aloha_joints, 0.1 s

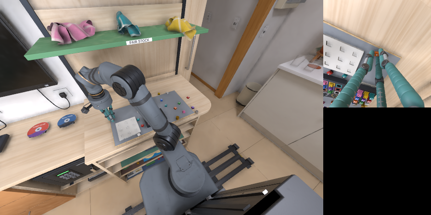R joints -6 -33 25 86 -23 82 34, 515 258 28, 0 0 -100, 33 94 0, 18. Torso joints 608. Base. Head -24 48. Camera 12 136 581, 61 -28 -74, -41 -91 0
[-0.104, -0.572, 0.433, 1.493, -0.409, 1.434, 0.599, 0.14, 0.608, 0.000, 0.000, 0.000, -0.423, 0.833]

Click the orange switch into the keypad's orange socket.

[-0.109, -0.566, 0.427, 1.478, -0.419, 1.462, 0.587, 0.08, 0.608, 0.000, 0.000, 0.000, -0.423, 0.833]
